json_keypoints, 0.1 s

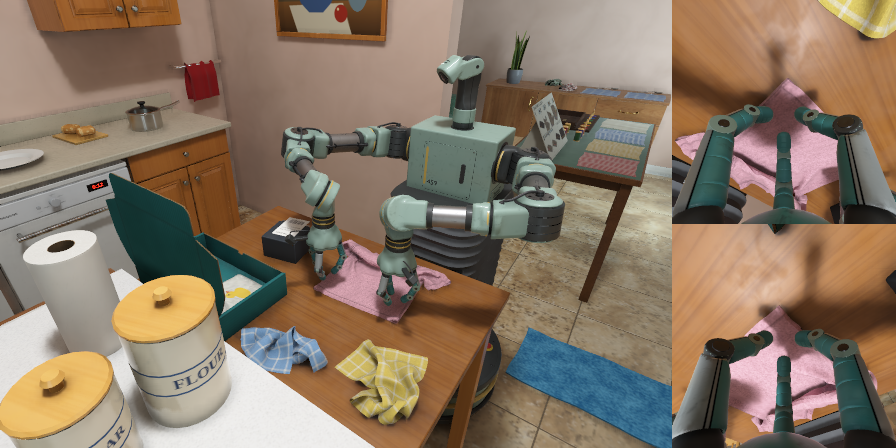R 535 -144 57, 0 0 -100, -94 -35 0, 30, tips 0 -23 146, 20 12 147, -20 11 147. L 515 65 58, -1 0 -100, 99 -15 -1, 29, tips 0 23 147, 20 -11 146, -19 -12 146. Base. Camera 1211 426 710, -68 -54 -50, -61 79 -1
{"right": {"points": [535.0, -143.8, 176.9, 558.0, -135.1, 56.8, 511.1, -152.5, 57.0], "thumb": [0.0, -23.3, 146.4], "index": [19.7, 11.7, 146.9], "middle": [-19.9, 11.3, 146.9]}, "left": {"points": [516.0, 64.4, 177.6, 539.8, 61.1, 57.5, 491.0, 68.7, 57.8], "thumb": [0.0, 22.6, 146.6], "index": [19.9, -11.5, 146.4], "middle": [-19.4, -11.5, 146.3]}, "base": [0.0, 0.0, 0.000]}

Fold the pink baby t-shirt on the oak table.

{"right": {"points": [539.6, -144.5, 169.4, 563.6, -135.3, 49.5, 516.5, -153.2, 49.3], "thumb": [0.0, -23.1, 147.1], "index": [19.9, 11.9, 147.0], "middle": [-19.6, 11.6, 147.0]}, "left": {"points": [520.6, 63.7, 169.9, 545.5, 60.4, 49.9, 496.4, 68.3, 49.8], "thumb": [0.0, 22.6, 146.7], "index": [19.6, -11.0, 146.6], "middle": [-19.7, -11.8, 146.4]}, "base": [0.1, -0.1, 0.000]}
